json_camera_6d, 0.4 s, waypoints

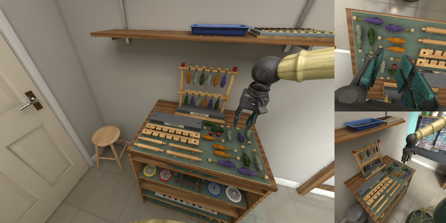R 328 44 564, 4 75 66, -90 -26 35, 36. Camera 646, 0 -80 -60
{"arm": {"position": [0.328, 0.044, 0.564], "rotation": [-0.432, 0.606, -0.668, -0.901, -0.260, 0.347], "gripper": 0.036}}

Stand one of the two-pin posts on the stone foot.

{"arm": {"position": [0.200, 0.075, 0.627], "rotation": [-0.761, 0.504, -0.409, -0.642, -0.496, 0.584], "gripper": 0.036}}
